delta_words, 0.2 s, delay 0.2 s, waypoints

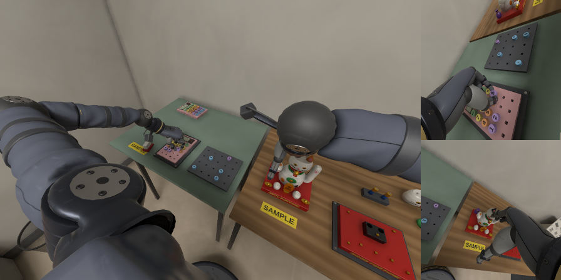R 195 332 258, 0 100 0, 67 0 74, 96, tips 15 -12 123, 21 106 124, 4 106 125, -13 107 122, -28 104 102. L -160 542 508, 2 100 1, -97 3 -24, 5, tips 15 -33 124, 16 -60 125, 7 -44 64, -10 -41 57, -22 -41 52. Base. Camera 602, 0 69 72, 100 0 0

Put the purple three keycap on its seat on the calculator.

R left 1 L left 24 down 6 away 1 cw 1 close 5t501485495i502514495m500500499r499499499l500500499 B500500500
